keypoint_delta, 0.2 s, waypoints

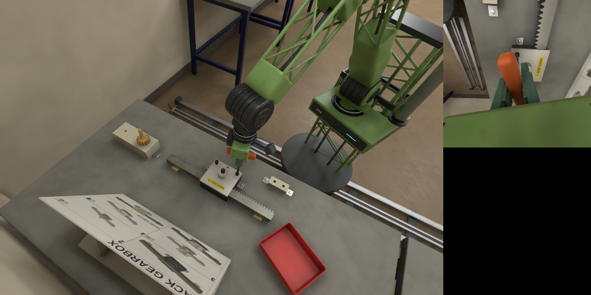R 84 634 408, 1 100 0, -26 0 -97, 17. Base. Camera 763, 3 81 59, 100 -4 0

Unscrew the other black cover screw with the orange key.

R500501500488500484511501516 B500500500
